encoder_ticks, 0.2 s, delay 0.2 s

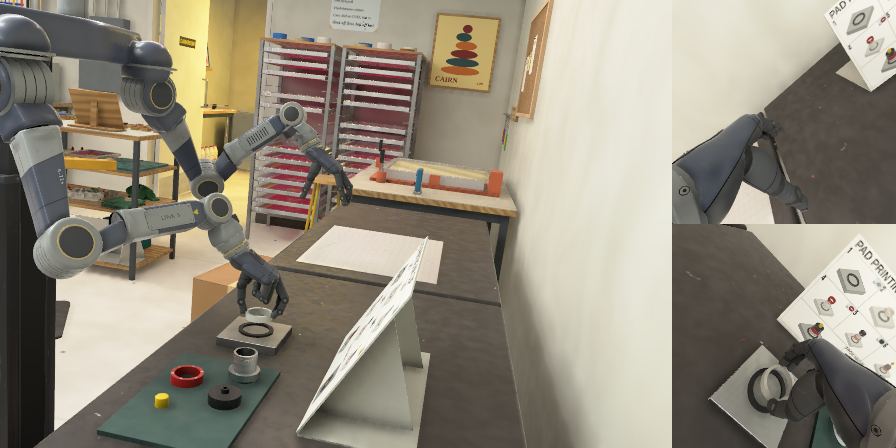R joints 10 32 -71 84 2 -70 51, 469 57 809, 0 0 -100, 97 25 0, 51, tips 15 13 124, 24 80 125, 6 79 125, -10 42 56, -22 41 51. L joints 67 45 -38 95 43 -93 -12, 483 437 1003, 0 0 -100, -100 0 0, 96, tips 15 12 123, 21 -106 124, 4 -106 125, -13 -107 122, -28 -104 102. Torso joints 613. Base. Camera 911 -1114 1286, -24 95 -21, 96 26 11
2158,2411,1237,3007,2073,1255,2627,51,15,13,124,24,80,125,6,79,125,-10,42,56,-22,41,51,2810,2564,1618,3132,2540,994,1910,96,15,12,123,21,-106,124,4,-106,125,-13,-107,122,-28,-104,102,613,0,0,2048

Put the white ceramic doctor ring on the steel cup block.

2128,2431,1260,2956,2138,1240,2605,36,16,32,122,23,72,124,6,70,123,-10,42,57,-21,41,51,2810,2564,1618,3132,2540,994,1910,96,15,12,123,21,-106,124,4,-106,125,-13,-107,122,-28,-104,102,613,0,0,2048
